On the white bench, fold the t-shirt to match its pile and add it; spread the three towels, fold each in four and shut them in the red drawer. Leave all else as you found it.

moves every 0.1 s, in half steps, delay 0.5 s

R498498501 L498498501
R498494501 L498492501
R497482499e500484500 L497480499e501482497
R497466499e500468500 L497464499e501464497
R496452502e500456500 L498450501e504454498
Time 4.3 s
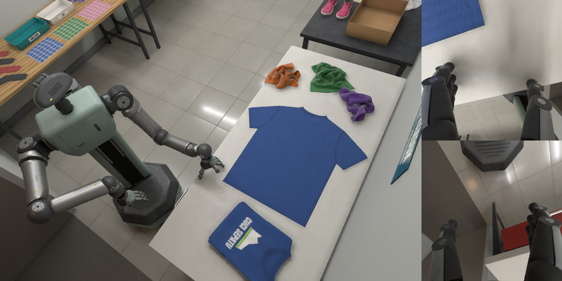C557 R339853376499600500582500558126t500425645i523574647m500574647r477574647e286749337 L448860425500600500418500443126t500576645i523426647m500426647r477426647e377831472

R496448502e499454498 L496446502e505456497
R498450501e497456499 L496450502e504458498
R498456501e500460500 L498458501e504458498
R498460501e500460500 L497460499e502458499
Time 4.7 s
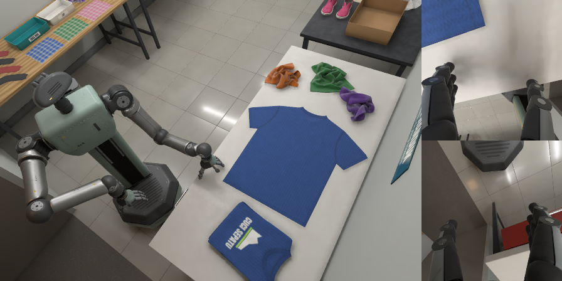C557 R339848375499600500582501558126t500425645i523574647m500574647r477574647e286745337 L448854425500600500418499443126t500576645i523426647m500426647r477426647e377828472

R498460501e500462500 L497460499e501458497
R496462502e500462500 L496460502e501458497
R496470502e503466501 L496468502e497460499
L498484501e499476498
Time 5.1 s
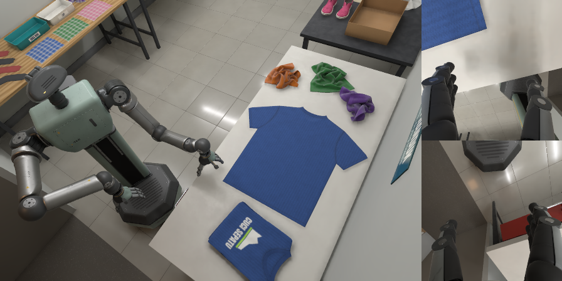C557 R339839376499600500582501558126t500425645i523574647m500574647r477574647e286736337 L448845426500600500418499443126t500576645i523426647m500426647r477426647e377819472

hold
R497498499 L497498499
hold
hold
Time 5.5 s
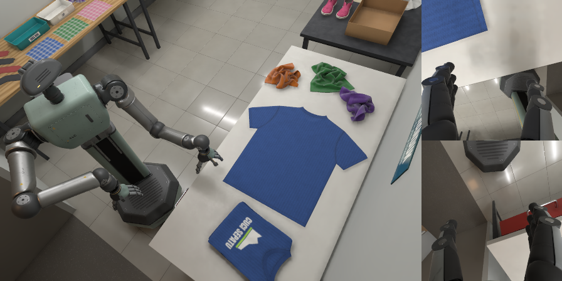C557 R339830376499600500582500558126t500425645i523574647m500574647r477574647e287727337 L448837426500600500418499443126t500576645i523426647m500426647r477426647e377810472

L490496499499506498500t500498500i500502500m500502500r500502500
L484496495499512498500t500495500i500505500m500505500r500505500
L478496493499518498500t500492500i500508500m500508500r500508500
L477496494501518497500t500490500i500510500m500510500r500510500
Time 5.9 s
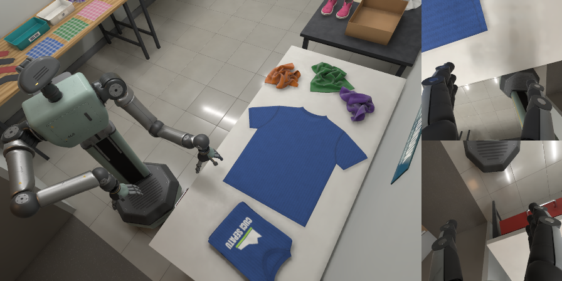C557 R339831376499600500582501558126t500425645i523574647m500574647r477574647e287727337 L448837425499600500418499443126t500576645i523426647m500426647r477426647e377809472

L476496493501520497500t500490500i500510500m500510500r500510500
L473498492499522498500t500491500i500511500m500511500r500511500
L472496490499524498500t500493500i500511500m500511500r500511500
L470496491499526498500t500494500i500511500m500511500r500511500
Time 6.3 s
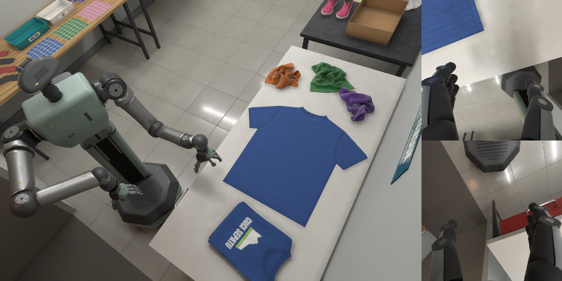C557 R339831376499600500582501558126t500425645i523574647m500574647r477574647e287727337 L446837424500600499414500450122t500571645i523431647m500431647r477431647e375810472

L468496492498526496500t500494500i500511500m500511500r500511500
L465498489500528496500t500493500i500511500m500511500r500511500
L465496489501530497500t500492499i500511500m500511500r500511500e475504495
L465496489499530498500t500491499i500511500m500511500r500511500
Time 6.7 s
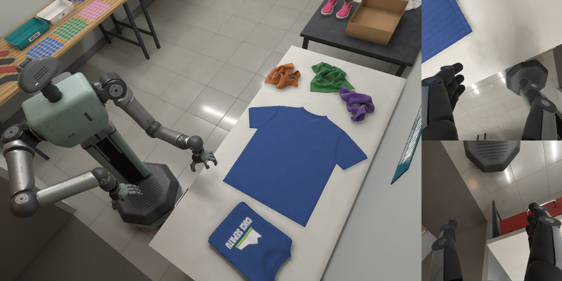C557 R339831376499600500582501558126t500425645i523574647m500574647r477574647e287727337 L440837422502600499406502467096t500560646i523446647m500446647r477446647e371811473

L464496488498530496500t500490500i500505500m500505500r500505500
L462496489500532496500t500490500i500504500m500504500r500504500
L462496489500532496500t500490500
L464498488499532498500t500501500i500501500m500501500r500501500
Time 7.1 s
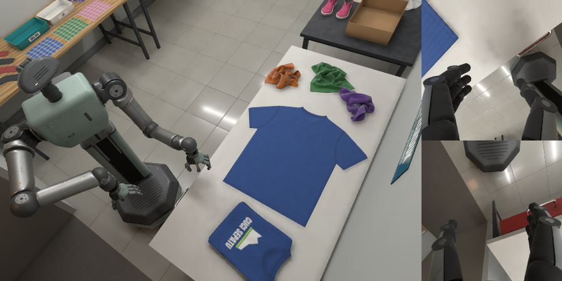C557 R339831376499600500582501558126t500425645i523574647m500574647r477574647e287727337 L434836420504600498401504485079t500554646i523457647m500457647r477457647e365813473

L462498489499534498500t500495499i500505499m500505499r500505499
L462496489498532496500t500499500i500501500m500501500r500501500
L462496489498532496500t500495500
L462496489500532496500t500497500i500501500m500501500r500501500
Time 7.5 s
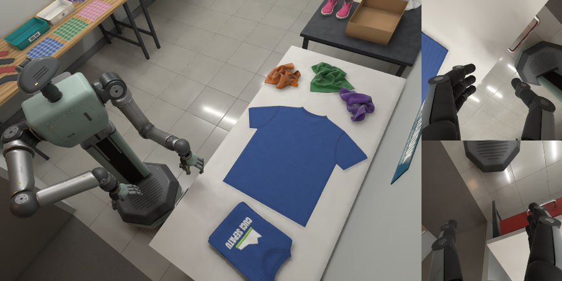C557 R339831376499600500582501558126t500425645i523574647m500574647r477574647e287727337 L427836417507600496401507509063t500544645i523463647m500463647r477463647e359814474

L462496489500532496500t500491499i500504499m500504499r500504499
L465496489499530498500t500498500i500499500m500499500r500499500
L467498488499530498500t500499500i500498500m500498500r500498500
L467498490499528498500
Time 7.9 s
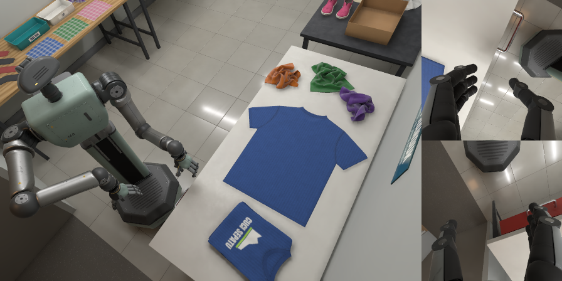C557 R339831376499600500582501558126t500425645i523574647m500574647r477574647e287727337 L418836414508599494407510536058t500540645i523465647m500465647r477465647e353815475

L468498492501526497500
L470496491500526496500
L473496492498524496500
L473498492499522498500
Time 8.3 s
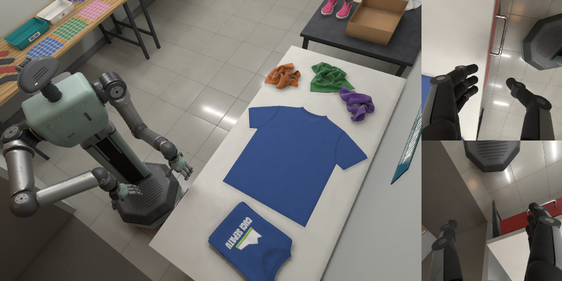C557 R339831376499600500582500558126t500425645i523574647m500574647r477574647e287727337 L411835412509599491418512556054t500537645i523465646m500465646r477465646e348815475

L476498493499520498500
L478496493499520498500
L481498494499518498500
L482498496499514498500
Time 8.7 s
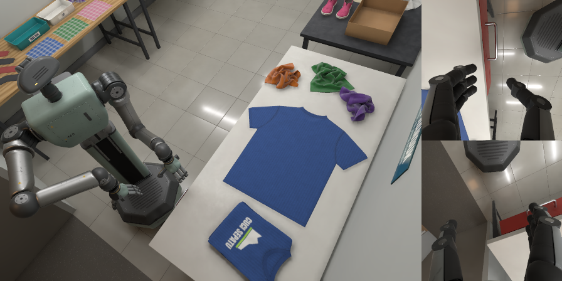C557 R339831376499600500582500558126t500425645i523574647m500574647r477574647e287727337 L405835410510599490429514569055t500537645i523464646m500464646r477464646e344815476

L488498499500508500500
hold
hold
hold
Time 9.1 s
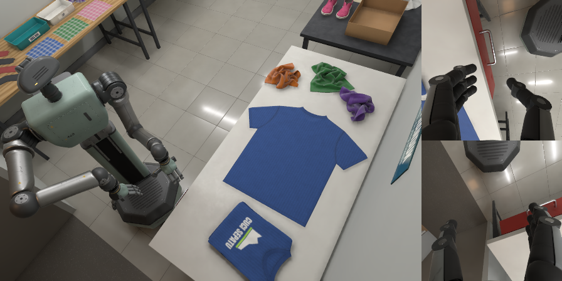C557 R339831376499600500582500558126t500425645i523574647m500574647r477574647e287727337 L401835408509599488440515579055t500537645i523464646m500464646r477464646e341815477

hold
hold
hold
hold
hold
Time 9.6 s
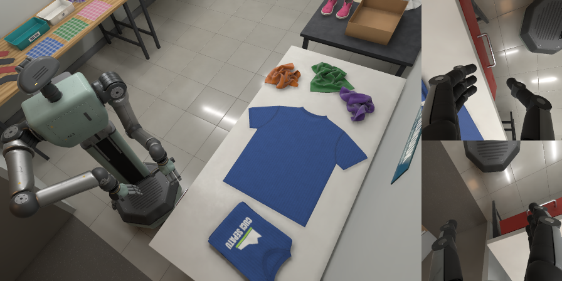C557 R339831376499600500582500558126t500425645i523574647m500574647r477574647e287727337 L399835408509599488443515581055t500537645i523464646m500464646r477464646e340815477

R503500505501498497500
R508502511504496495500
R515502519506492494500e495522498 Le505500497
R522502524509490491500e496532497
R530502530511488487500e489538497 Le497500495
R536500533511486483500e484542495
R540500536512484480500e486548499 L496498502
R544500535511482478500e484554500
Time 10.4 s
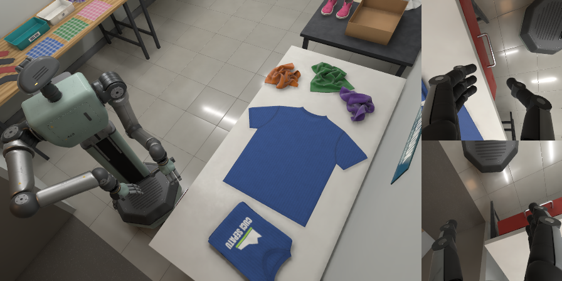C557 R342831379503600504579496561126t500425645i523574647m500574647r477574647e286729337 L399835408509599488443515581055t500537645i523464646m500464646r477464646e340815477

R549496533512482475500e478562501
R554494528513484473500e472570504
R553492519509484470500e466572505
R552492508506486469500e464574508
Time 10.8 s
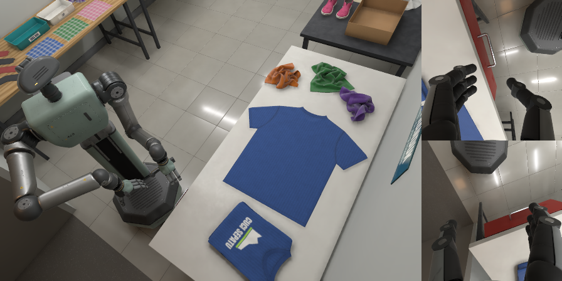C557 R350832386514598513570480569126t500425645i523574647m500574647r477574647e284738337 L399835408509599488443515581055t500537645i523464646m500464646r477464646e339815476

R550492496504490469500e459576513
R545494483501492468500e452576517
R540500465496498468500e449578523
R540500447491508471500e453578530
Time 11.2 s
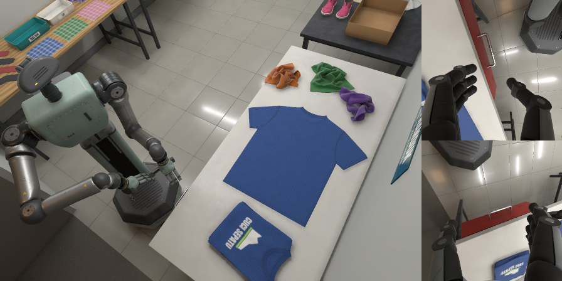C557 R363830391532592524555462575126t500425645i523574647m500574647r477574647e279752337 L399835408509599488443515581055t500537645i523464646m500464646r477464646e339815476

R544496422485526476500e464578538
R543490402484548483500e481572544
R535484392488564491500e493568551
R517482389493572495500e500562555
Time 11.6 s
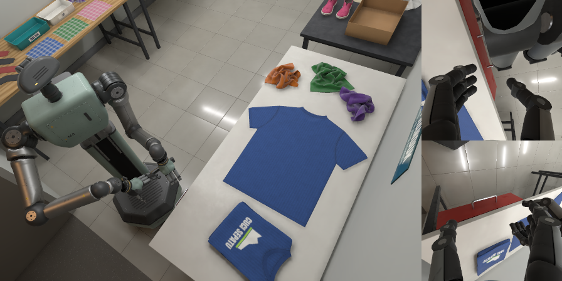C557 R372830387548584525543452577126t500425645i523574647m500574647r477574647e269768341 L399835408509599488443515581055t500537645i523464646m500464646r477464646e339815476

R496484386496574497500e502556554
R477484381496576497500e503554557
R461480380499576498500e504552559
R443480385504576500500e505546561
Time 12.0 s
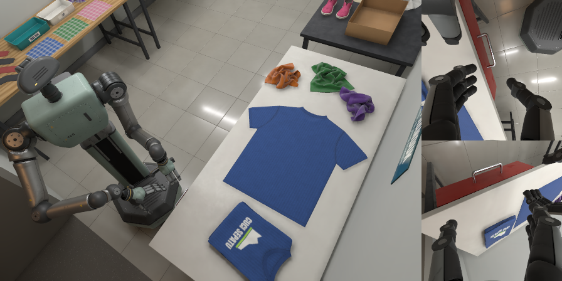C557 R382828363562578495563453562126t500425645i523574647m500574647r477574647e264784350 L399835408509599488443515581055t500537645i523464646m500464646r477464646e339815476

R421490395508574502500e503538560
R404500411513572507500e502534554
R396506429516564509500e503528548
R397506444520556507500e505522543
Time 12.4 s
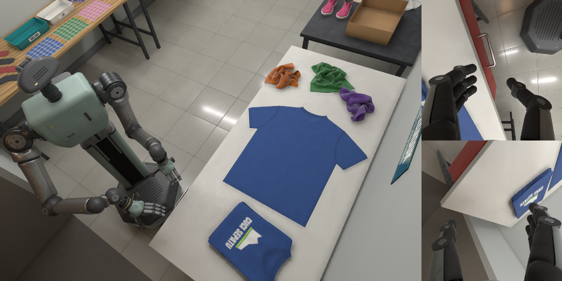C557 R376825336551578463586453520126t500425645i523574647m500574647r477574647e264796363 L399835408509599488443515581055t500537645i523464646m500464646r477464646e339815476

R403506459522550504500e505518538
R407508471526546502500e506514536
R414510483527538499500e505512531
R420512495527532499500e506510528
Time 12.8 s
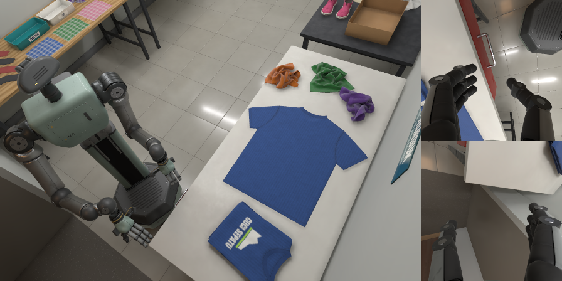C557 R354826317524585453587459471126t500425645i523574647m500574647r477574647e265805376 L399835408509599488443515581055t500537645i523464646m500464646r477464646e339815476

R429516504526528497500e504508525
R439516510523524497500e504506520
R450516513521518498500e503504519
R457514514517514498500e503504514
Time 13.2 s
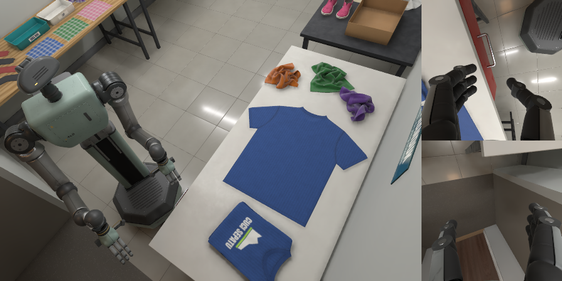C557 R333830311510594467573470438126t500425645i523574647m500574647r477574647e266809386 L399835408509599488443515581055t500537645i523464646m500464646r477464646e339815476

R468510513512512498500e501502511
R478508510509508500500e501502506
R488502507506504499500e501500502
Re501500497
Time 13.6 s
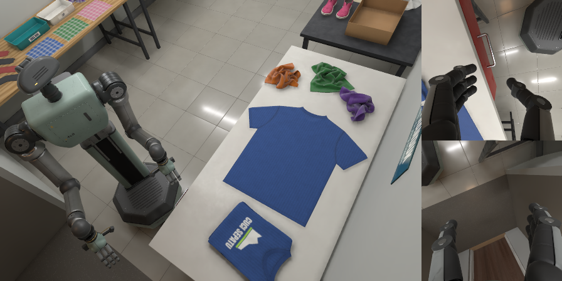C557 R320834314508598483561481423126t500425645i523574647m500574647r477574647e267810392 L399835408509599488443515581055t500537645i523464646m500464646r477464646e339815476

R501498502
hold
hold
hold
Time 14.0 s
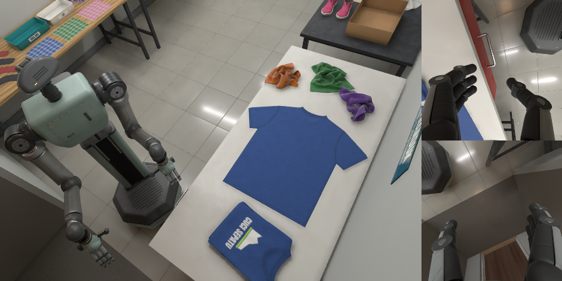C557 R316835315509599488557485419126t500425645i523574647m500574647r477574647e267811394 L399835408509599488443515581055t500537645i523464646m500464646r477464646e339815476

hold
R499496503
hold
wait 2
R498498501 B501503501
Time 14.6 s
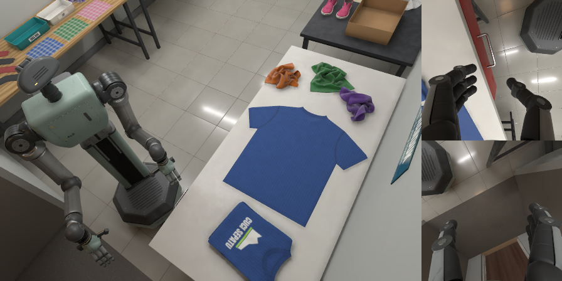C557 R317835315509599488557485419126t500425645i523574647m500574647r477574647e267811394 L399835408509599488443515581055t500537645i523464646m500464646r477464646e340815476

B502509503
B503516507
B505524510
L505500506 B506532513
B508540516
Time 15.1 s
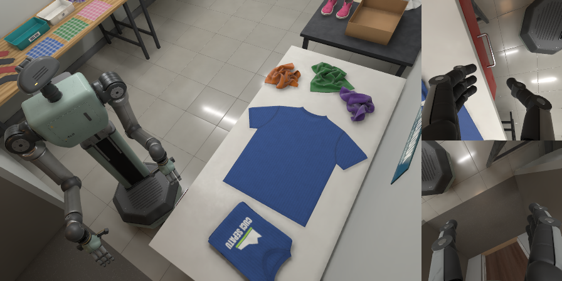C557 R317835316509599488557485419126t500425645i523574647m500574647r477574647e267811394 L399835408509599488443515581055t500537645i523464646m500464646r477464646e340815476

B509546518
B510552521
B510556523
B511561525
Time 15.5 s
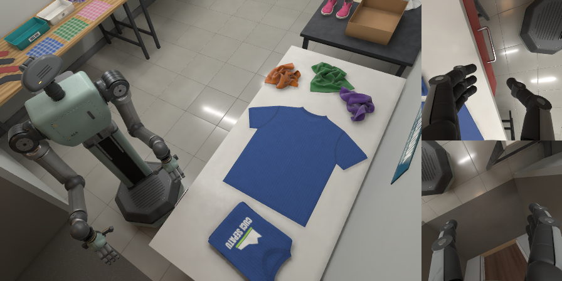C557 R327835319509599488559485420126t500425645i523574647m500574647r477574647e279811397 L407835413509599488441515580055t500537645i523464646m500464646r477464646e349815482

B512564526
B513568527
B513569528
R499498503 B513570529
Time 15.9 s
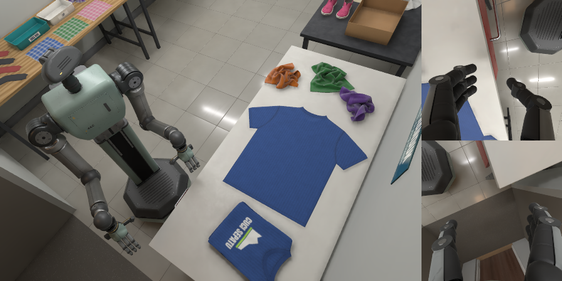C557 R355835331510599489563485424126t500425645i523574647m500574647r477574647e303811406 L430835430510599489437515576055t500537645i523464646m500464646r477464646e368815495

B512569528
B512569527
B512567527
B512563526
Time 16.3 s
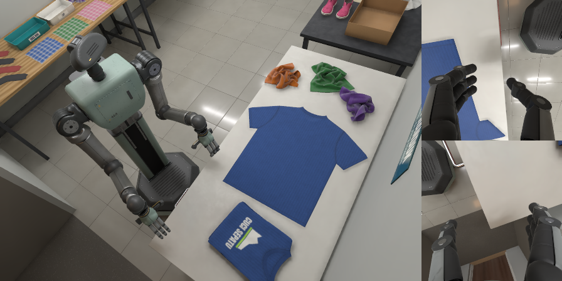C557 R392835349511599490569485429126t500425645i523574647m500574647r477574647e335811421 L458835454511599489431515571055t500537645i523464646m500464646r477464646e392815514

B512561525
B511556523
B509550520
B508544518
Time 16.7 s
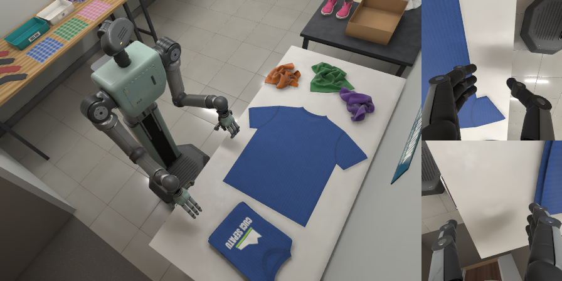C557 R429835372511599491575485435126t500425645i523574647m500574647r477574647e365811438 L486835482511599490425515565055t500537645i523464646m500464646r477464646e414815536

B508539516
B506531513
B505524509
B503516506
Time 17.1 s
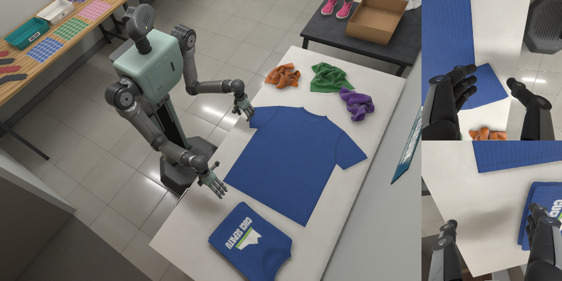C557 R460835394512599491579485441126t500425645i523574647m500574647r477574647e389811454 L509835508512599491421515559055t500537645i523464646m500464646r477464646e432815556

B502508503
hold
hold
hold
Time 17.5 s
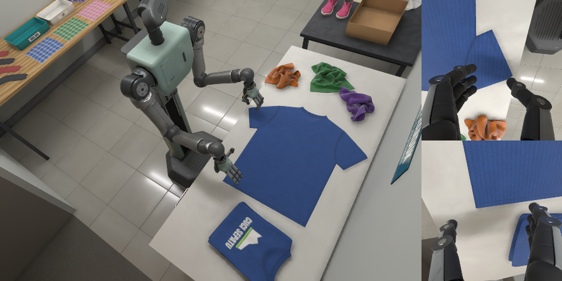C557 R478835410512599492582485445126t500425645i523574647m500574647r477574647e403811465 L522835526512599491418515555055t500537645i523464646m500464646r477464646e441815567

hold
hold
E497500
E479497
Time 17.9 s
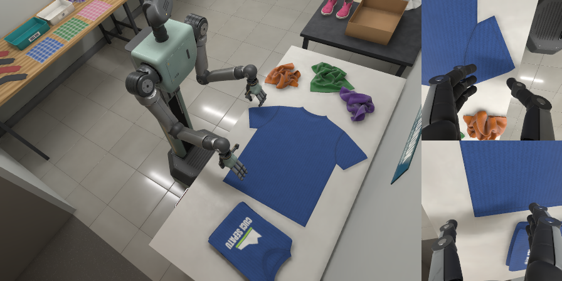C557 R480835411513599492582485445126t500425645i523574647m500574647r477574647e405811466 L523835527513599492418515555055t500537645i523464646m500464646r477464646e443815569

E449493
E421489
E408487
E418489
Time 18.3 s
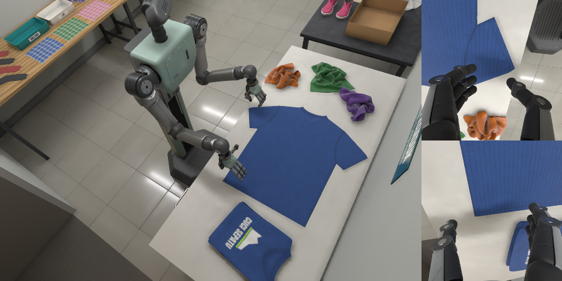C557 R480835411513599492582485445126t500425645i523574647m500574647r477574647e405811466 L523835527513599492418515555055t500537645i523464646m500464646r477464646e443815569

E447493
hold
hold
hold
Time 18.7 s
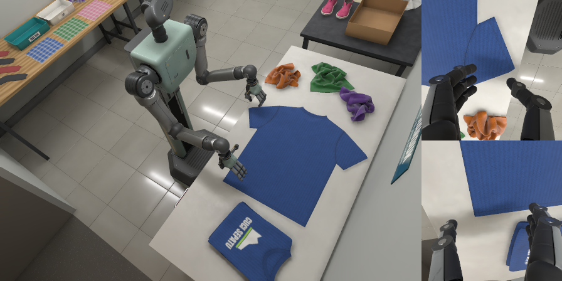C557 R480835411513599492582485445126t500425645i523574647m500574647r477574647e405811466 L523835527513599492418515555055t500537645i523464646m500464646r477464646e443815569

hold
hold
hold
R498504501t500501500i500499500m500499500r500499500 L498504501
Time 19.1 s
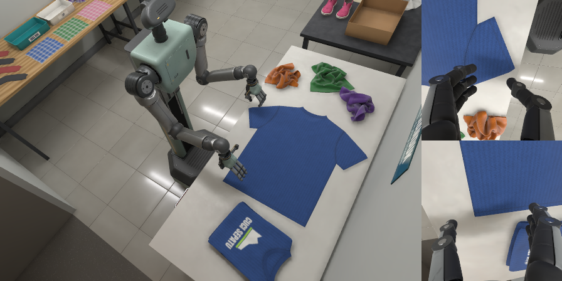C557 R480835411513599492582485445126t500425645i523574647m500574647r477574647e405811466 L523835527513599492418515555055t500537645i523464646m500464646r477464646e443815569

R497508499501500502500t500505500i500495500m500495500r500495500 L498508501501500502500
R497510499t500508500i500492500m500492500r500492500 L498510504
R497512499501500502500t500510500i500490500m500490500r500490500 L499512503501500502500
R497514499t500510500i500489500m500489500r500489500 L498516504501500502500
R497516499502500503500t500508500i500489500m500489500r500489500 L498516504502500503500
R497516499t500507499i500489499m500489499r500489499 L498518504
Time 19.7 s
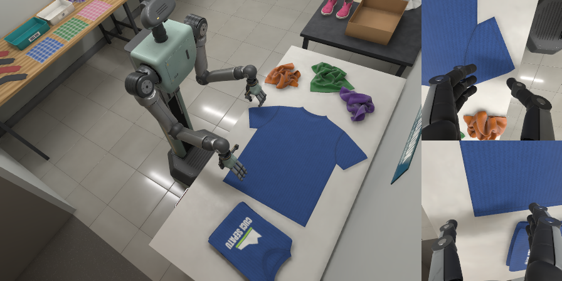C557 R480836411512599492582486445126t500426645i523572647m500572647r477572647e405811466 L523836527512599492418514555055t500537645i523464646m500464646r477464646e443815569

R497518499502500503500t500506499i500489499m500489499r500489499 L499518503502500503500
R496520501t500506500i500489500m500489500r500489500 L499520503
R497520499502502503500t500507499i500489500m500489500r500489500 L499520503502502503500
R496520498t500509499i500489500m500489500r500489500 L498520504502502503500
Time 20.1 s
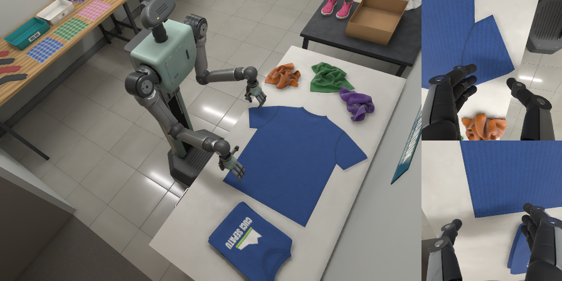C557 R479839411510599494583488445104t500437646i523559647m500559647r477559647e405811466 L523839528510599493417512555055t500537645i523464646m500464646r477464646e442815570

R496518498502500503500t500510500i500490500m500490500r500490500 L498520504502500503500
R496522501t500510500i500495500m500495500r500495500 L498522504502500503500
R497522499502500503500t500510500i500496500m500496500r500496500 L498522504502500503500
R497522499502500503500t500510500 L499522503502500503500
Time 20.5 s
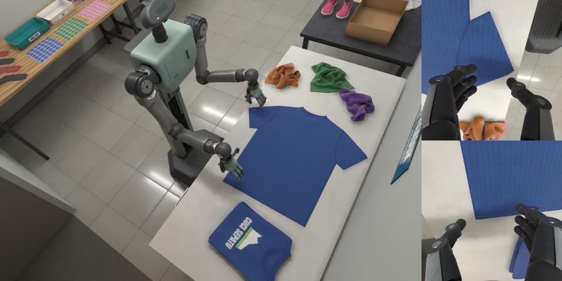C557 R479843410508600495583490445087t500443645i523548646m500548646r477548646e405811465 L523843528508600495417510555055t500537645i523464646m500464646r477464646e443815571

R498518497502500503500t500501500i500498500m500498500r500498500 L499520503
R496520498t500508499i500494499m500494499r500494499 L499520503502500503500
R497518499501500502500t500502500i500499500m500499500r500499500 L498520504
R496518501502500503500t500503500i500499500m500499500r500499500 L497518502501500502500
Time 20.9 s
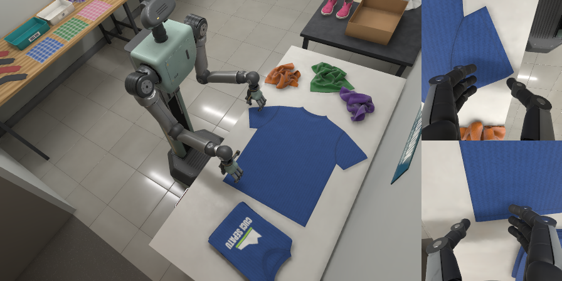C557 R479848410506600497583493444067t500453645i523538646m500538646r477538646e405811465 L523848529505600496417506556055t500537645i523464646m500464646r477464646e443816571

R497516499t500502501i500502501m500502501r500502501 L497516502502502503500
R497514499501500502500t500502500 L499514503
R498512501501500502500 L499512503501500502500
R498510501501500502500 L498512504
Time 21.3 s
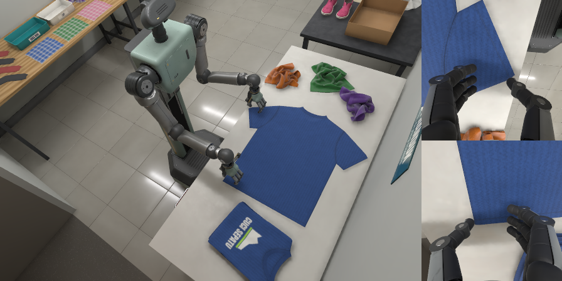C557 R478854409503600499583497444055t500461645i523533646m500533646r477533646e405811464 L523854529503600498417503556055t500537645i523464646m500464646r477464646e444816572

R498508501 L499510503501500502500
R498504501
hold
hold
